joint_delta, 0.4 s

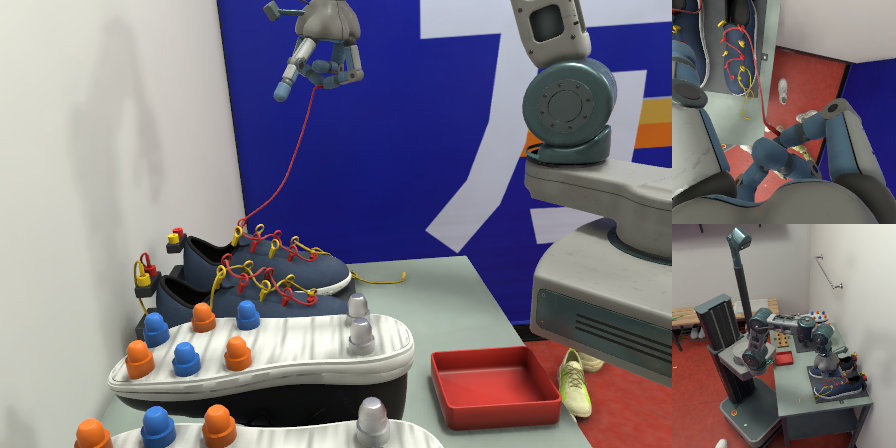R joints 9 -28 10 85 5 76 89, 619 98 332, 17 4 -99, 27 -96 1, 82, tips 0 -124 137, 7 0 129, 0 -23 98, -8 0 129. Torso joints 572. Base. Camera -122 708 433, 72 -60 -34, -66 -75 -7

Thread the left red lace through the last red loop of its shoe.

R506500495567448460686499t500499499i493500494m500500500r506500495 B500500500
